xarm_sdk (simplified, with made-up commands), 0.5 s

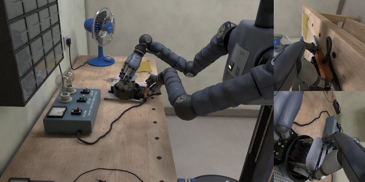R 536 -331 111, 42 -10 -90, 23 97 0, 84, tips 10 -6 124, 21 92 125, 4 94 125, -13 96 121, -28 91 108. L 432 -313 36, 64 -14 -76, 21 98 0, 82, tips 17 2 125, 24 -95 125, 7 -95 125, -10 -43 56, -22 -42 51. Camera 553 884 646, -5 -89 -45, -100 4 3
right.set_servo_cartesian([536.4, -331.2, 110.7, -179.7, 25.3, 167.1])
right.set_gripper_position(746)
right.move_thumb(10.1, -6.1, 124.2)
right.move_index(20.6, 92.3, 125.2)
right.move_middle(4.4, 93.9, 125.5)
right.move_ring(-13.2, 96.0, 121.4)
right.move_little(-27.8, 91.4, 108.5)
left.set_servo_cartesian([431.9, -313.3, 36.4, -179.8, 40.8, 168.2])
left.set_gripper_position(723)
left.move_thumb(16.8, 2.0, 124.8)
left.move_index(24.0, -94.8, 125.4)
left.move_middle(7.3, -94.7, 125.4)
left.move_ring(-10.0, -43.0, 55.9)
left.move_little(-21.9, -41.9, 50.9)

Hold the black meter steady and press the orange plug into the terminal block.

right.set_servo_cartesian([536.7, -330.3, 109.9, -180.1, 25.2, 167.0])
right.set_gripper_position(686)
right.move_thumb(11.9, -7.4, 123.3)
right.move_index(21.0, 93.4, 125.2)
right.move_middle(4.7, 94.9, 125.5)
right.move_ring(-12.7, 96.7, 121.4)
right.move_little(-27.8, 92.4, 108.5)
left.set_servo_cartesian([428.3, -310.8, 36.8, -179.4, 40.9, 168.5])
left.set_gripper_position(656)
left.move_thumb(15.8, 3.0, 124.8)
left.move_index(23.7, -95.8, 125.4)
left.move_middle(6.8, -95.8, 125.4)
left.move_ring(-10.1, -43.3, 55.8)
left.move_little(-21.6, -41.9, 50.9)
